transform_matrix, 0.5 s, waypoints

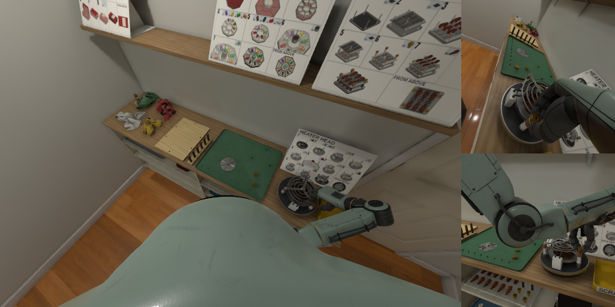R 286 -470 1012, 1 0 -100, 91 41 1, 17, tips 19 37 149, 30 73 149, 8 73 149, -13 51 68. Base. Camera 100 -8 1807, 56 -5 -83, -10 -100 0
matrix: -0.406 0.914 0.006 0.286 0.914 0.406 0.000 -0.470 -0.003 0.005 -1.000 1.012; gripper: 0.017; thumb: 0.019 0.037 0.149; index: 0.030 0.073 0.149; middle: 0.008 0.073 0.149; ring: -0.013 0.051 0.068
base: 0.000 0.000 0.000

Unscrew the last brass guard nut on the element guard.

matrix: -0.013 1.000 -0.001 0.286 1.000 0.013 0.003 -0.469 0.003 -0.001 -1.000 1.011; gripper: 0.021; thumb: 0.019 0.035 0.149; index: 0.031 0.075 0.150; middle: 0.008 0.074 0.149
base: 0.000 0.000 0.001
